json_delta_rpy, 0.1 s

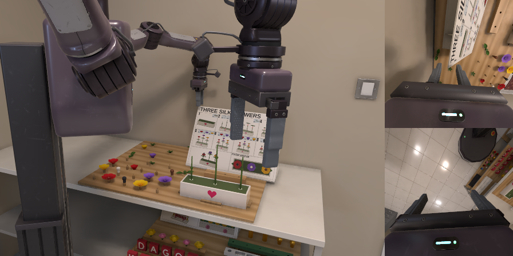R 291 -438 458, 0 0 -100, 0 100 0, 110. L 519 592 293, 2 -1 -100, -56 -83 -1, 36. Base. Camera 75 -857 622, 26 92 -29, 96 -26 3

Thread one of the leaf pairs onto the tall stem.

{"left": {"position": {"x": -8.5, "y": 7.2, "z": -3.9}, "rotation": {"roll": -0.5, "pitch": -1.4, "yaw": 2.5}, "grip": 0.30}}
